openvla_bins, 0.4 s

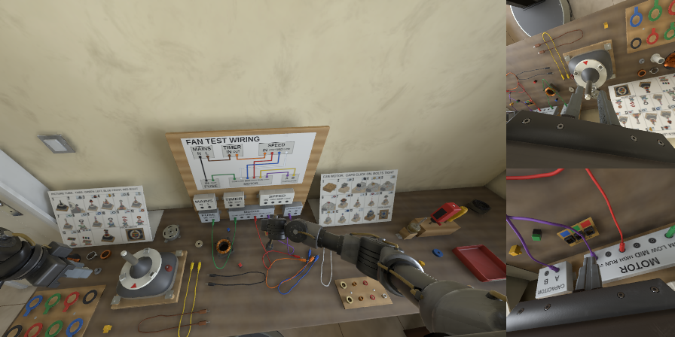R 88 271 840, -2 21 98, -100 -6 0, 0. L -469 277 459, 9 61 79, -91 -27 31, 28. Base. Camera 864, 0 -75 -67

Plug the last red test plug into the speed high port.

134 153 106 116 177 198 0 128 128 128 128 128 128 64 128 128 128
